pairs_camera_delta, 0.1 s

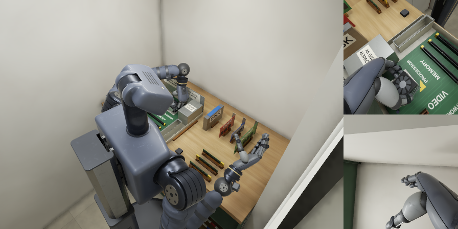R 306 85 946, 0 -100 1, 100 0 4, 96, tips 15 -12 123, 21 106 124, 4 106 125, -13 107 122, -28 104 102. L 12 -62 1462, -45 47 76, -46 -85 26, 48, tips 21 -14 124, 24 -79 125, 6 -73 125, -10 -43 56, -22 -42 51. Base. Camera 1088, -2 -69 -72

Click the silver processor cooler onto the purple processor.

R: position x=+2 y=+0 z=+1 rotation rx=+0.0 ry=-0.1 rz=+0.1 index index_x=+0 index_y=+0 index_z=+0 ring ring_x=+0 ring_y=+0 ring_z=+0 | L: position x=+2 y=+4 z=+3 rotation rx=+0.0 ry=+0.0 rz=+0.4 grip=-15 thumb thumb_x=-1 thumb_y=-38 thumb_z=-11 index index_x=-1 index_y=+17 index_z=-3 middle middle_x=+0 middle_y=+15 middle_z=-5 ring ring_x=+0 ring_y=+1 ring_z=+0 little little_x=+0 little_y=+0 little_z=+0
